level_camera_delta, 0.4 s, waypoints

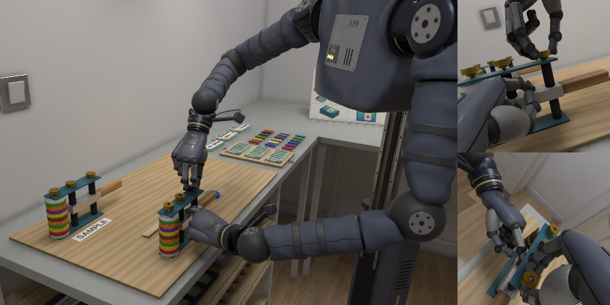R -71 431 912, 0 100 0, -31 0 -95, 18, tips 15 29 124, 23 61 125, 6 63 125, -10 43 56, -22 42 51. L -45 530 850, -24 73 65, 77 54 -33, 0, tips 33 -78 94, 29 -110 122, 6 -40 64, -10 -37 59, -22 -38 54. Camera 1423, 1 35 94, 100 -4 0

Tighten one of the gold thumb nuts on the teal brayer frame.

R496500499500596500485t501513496i499495498m500493497r500500500l500500500 L503514498497500496500t500500500i493527504m500500500r500500500l501501500
